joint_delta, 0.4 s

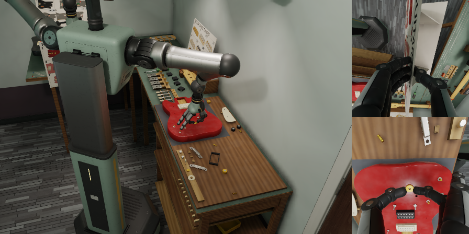R joints 34 95 -72 130 -56 -21 -9, 259 -422 107, 0 0 -100, -63 78 0, 12, tips 0 -17 129, 23 91 139, 0 13 131, -23 91 139. L joints 157 63 -147 118 -84 21 -3, 434 413 402, 6 5 -100, 72 69 8, 0, tips 0 9 144, 23 -6 146, 0 -6 146, -23 -6 146. Torso joints 870. Base. Camera -1059 -747 1122, 77 26 -59, 33 -94 2

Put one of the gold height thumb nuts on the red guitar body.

R618317530347332522522488t500503498i500500500m500495497r500501500 L502501500502499499501500t500479488i500515492m500514493r500514493 B500500500
